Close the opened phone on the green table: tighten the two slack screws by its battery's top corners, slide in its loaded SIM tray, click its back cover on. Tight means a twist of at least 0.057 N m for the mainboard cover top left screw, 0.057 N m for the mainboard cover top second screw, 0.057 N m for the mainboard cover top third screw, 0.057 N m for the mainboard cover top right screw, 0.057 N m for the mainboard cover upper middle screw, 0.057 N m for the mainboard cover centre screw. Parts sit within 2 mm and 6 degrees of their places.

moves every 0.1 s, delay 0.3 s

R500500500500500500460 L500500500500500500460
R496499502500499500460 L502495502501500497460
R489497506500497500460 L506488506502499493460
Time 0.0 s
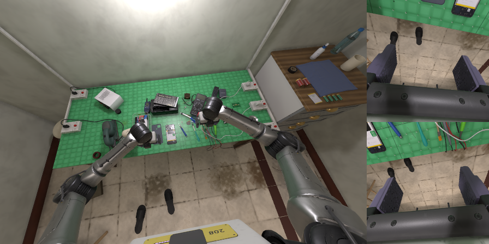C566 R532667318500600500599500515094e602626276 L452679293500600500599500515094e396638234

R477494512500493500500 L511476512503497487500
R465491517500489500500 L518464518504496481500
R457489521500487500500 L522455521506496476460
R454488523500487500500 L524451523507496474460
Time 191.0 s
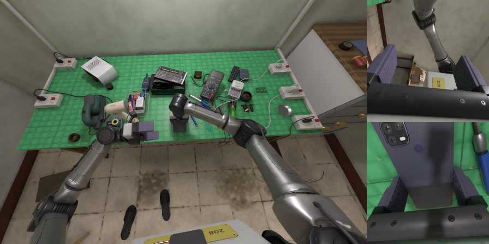C566 R494668324499600501600501506075e568624289 L472621291600500510500400500094e384636218

hold
hold
hold
R500500500
R500497500
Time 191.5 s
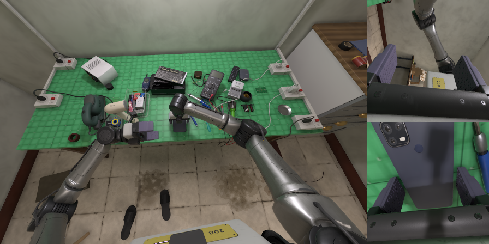C566 R494668324499600501600501506086e568624289 L472621291600500510500400500094e384636218

R500493500500500500508
R500486498
R500480496
R501476492
R501475490
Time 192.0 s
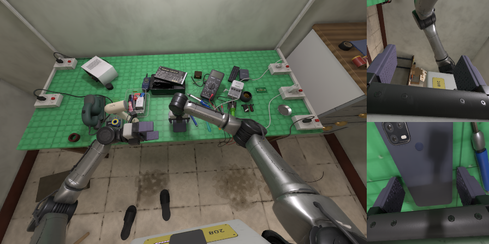C566 R494666324499600501600501506086e568624289 L472621291600500510500400500094e384636218

R501480491
R500488494
R500494497
R500497498
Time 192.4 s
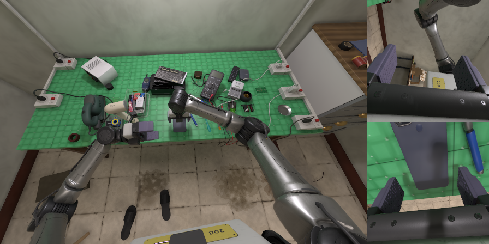C566 R494655320499600501600501506094e570622290 L472621291600500510500400500094e384636218

hold
hold
hold
hold
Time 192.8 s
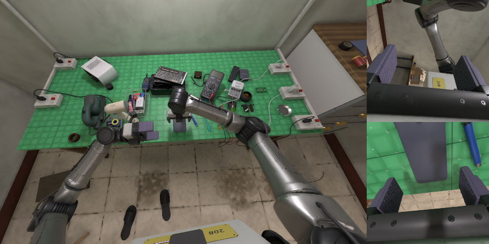C566 R494653319499600501600501506094e570621291 L472621291600500510500400500094e384636218

hold
hold
hold
hold
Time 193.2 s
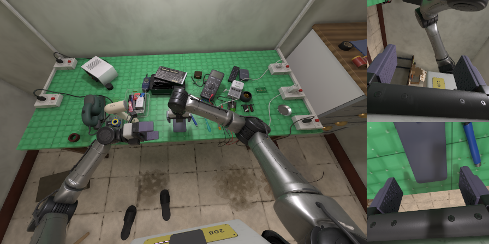C566 R494653319499600501600501506094e570621291 L472621291600500510500400500094e384636218

hold
hold
hold
hold
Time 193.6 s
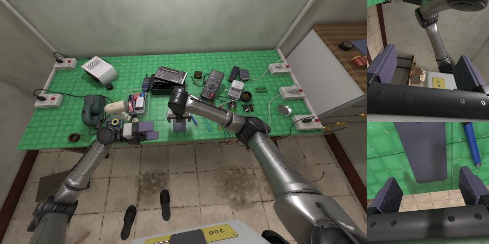C566 R494653319499600501600501506094e570621291 L472621291600500510500400500094e384636218

done
